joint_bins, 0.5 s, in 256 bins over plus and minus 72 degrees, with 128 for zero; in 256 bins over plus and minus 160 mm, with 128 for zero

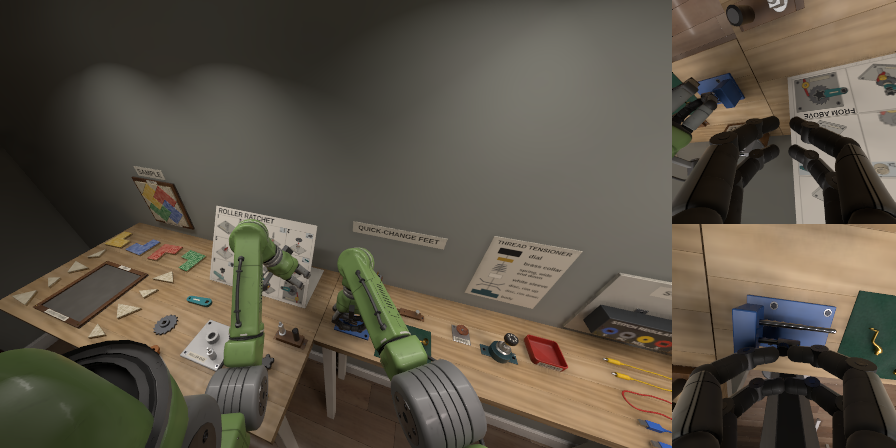R joints -36 19 73 2 43 -120 157, 492 109 51, -8 -1 -100, 16 -99 0, 7, tips 18 -12 130, 18 11 130, -18 7 130, -18 -6 129. L joints 23 -12 70 73 81 -147 -58, 529 296 157, 38 -21 -90, 29 95 -10, 10, tips 18 13 147, 18 -13 147, -18 -13 146, -18 13 147. Torso joints 752. Base. Camera 116 30 715, 77 26 -59, 32 -95 0

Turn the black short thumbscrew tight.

128 128 128 128 128 128 128 33 128 123 128 128 134 129 128 134 129 128 122 129 128 128 128 128 128 128 128 21 128 128 128 128 128 128 128 128 128 128 128 128 128 128 128 128
